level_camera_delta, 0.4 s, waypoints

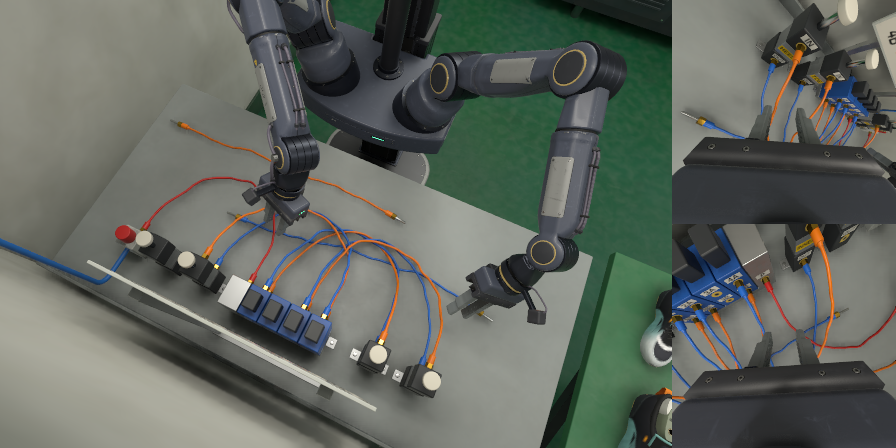R -135 896 333, -29 92 -27, -67 1 74, 34. L 263 892 139, -55 76 -33, -83 -55 11, 34. Base. Camera 1060, 0 94 35, 100 0 0

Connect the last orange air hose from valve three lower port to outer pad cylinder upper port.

R393509630501553500500 L446496625504450473500 B500500500
